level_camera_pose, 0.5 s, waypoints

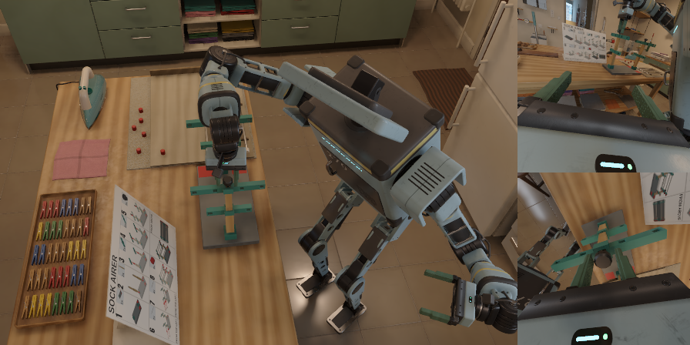R -73 1082 901, 0 100 1, -100 0 -2, 40. L 480 1198 612, -95 1 32, 32 0 95, 110. Base. Camera 1384, 1 76 65, 100 -2 0
R482770475500600501400500498040 L620800403405501532532500595110 B500500500

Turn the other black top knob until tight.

R482770475500600501457501410040
